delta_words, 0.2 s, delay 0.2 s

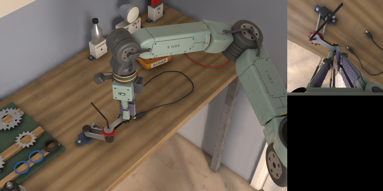R -50 841 732, 0 100 0, 17 0 98, 6. Camera 940, 0 72 69, 100 0 0

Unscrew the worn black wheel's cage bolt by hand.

R left 2 away 5 ccw 53 close 6
